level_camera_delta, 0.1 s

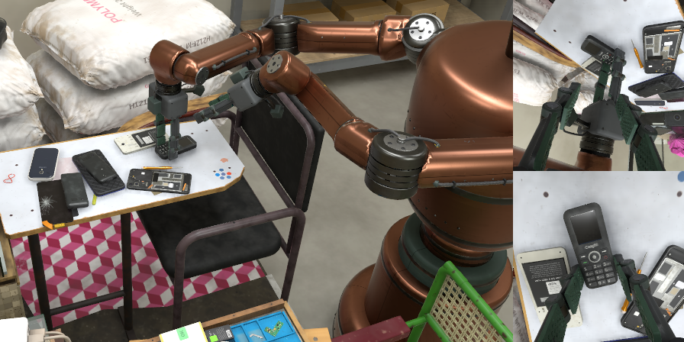R -119 1089 1354, 0 100 0, 64 0 -77, 46. L -14 937 1323, -61 71 36, -51 0 -86, 56. Camera 1116, 7 65 76, 99 -11 0

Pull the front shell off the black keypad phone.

R498482504500513497491 L500500500
